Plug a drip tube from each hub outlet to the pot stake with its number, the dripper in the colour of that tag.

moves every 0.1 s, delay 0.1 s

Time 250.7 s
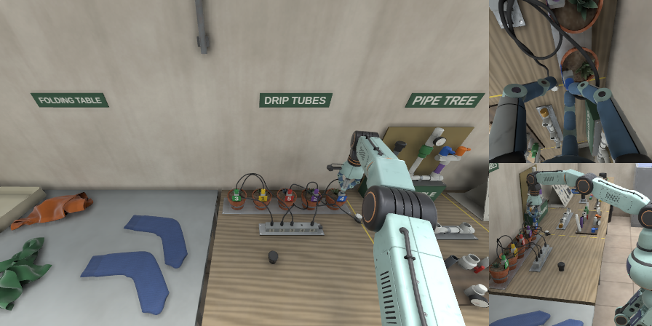C536 R617643401509599511560486578015t500466647i508501645m495501645e582581313

Rt500505500i501504502m497503502
hold
Rt500506500
Rt500506500i500502500
Rt500506500m500501500
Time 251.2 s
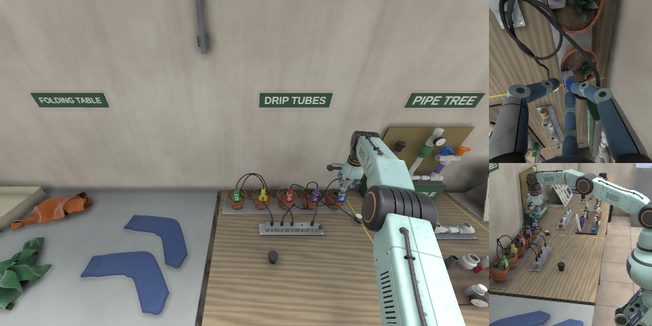C536 R617643401509599511560486578015t500473647i509503647m492504646e582581313

Rt500506500
Rt500506500
Rt500506500
Rt500506500m499501501
Rt500506500
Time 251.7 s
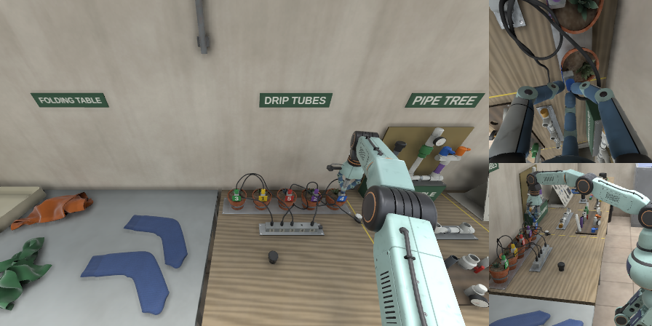C536 R617644401509599511560486578009t500482647i509504646m491505646e582581313

Rt500505500
Rt500506500
Rt500505500
Rt500506500
Rt500506500
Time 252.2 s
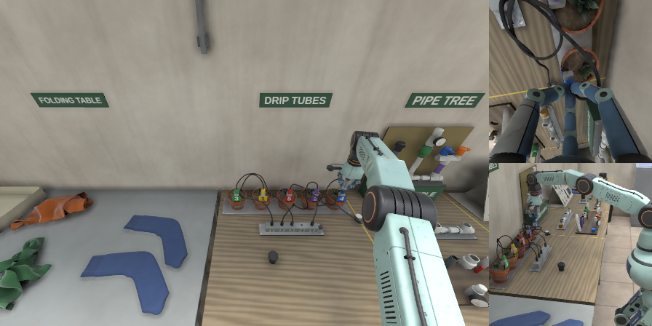C536 R617644401509599511560486578003t500491647i509504646m491505646e582581313

Rt500506500
Rt500506499
Rt500503498i497499499m503499499
Rt500507496i491495496m509495496
hold
Rm509494495
